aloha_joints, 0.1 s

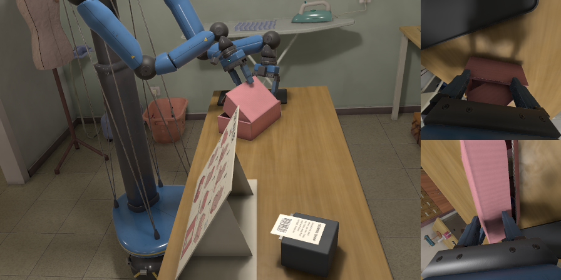R joints -49 24 91 -20 -94 -49, 501 153 161, 47 3 -88, -88 -4 -47, 49. L joints 14 17 88 23 -108 -94, 527 237 83, 2 -38 -92, 100 5 0, 89. Torso joints 770. Base. Camera 1410 -1092 749, -59 65 -48, 77 63 -10
[0.239, 0.301, 1.537, 0.409, -1.892, -1.640, 0.95, -0.852, 0.415, 1.586, -0.344, -1.640, -0.853, 0.52, 0.770, 0.000, 0.000, 0.000]

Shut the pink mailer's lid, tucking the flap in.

[0.229, 0.279, 1.512, 0.386, -1.841, -1.661, 0.95, -0.848, 0.409, 1.522, -0.359, -1.559, -0.835, 0.52, 0.769, 0.000, 0.000, 0.000]
